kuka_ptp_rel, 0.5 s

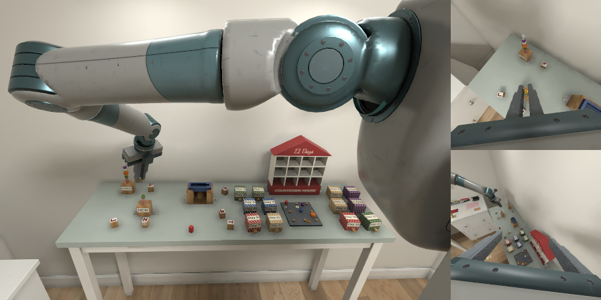R joints 68 32 -35 123 -92 87 18, 541 -32 598, 23 72 -65, 91 -40 -13, 128. L joints -6 87 -27 97 53 -50 -99, 442 735 170, 24 33 -91, 80 -59 0, 12. Torso joints 921. Base. Camera -265 318 662, 90 11 -43, 13 -99 4

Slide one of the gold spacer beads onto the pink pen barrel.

L: PTP_REL {A1 -1.51, A2 1.34, A3 -0.86, A4 1.82, A5 -1.46, A6 1.46, A7 3.40}
L: GRIP(9.4)
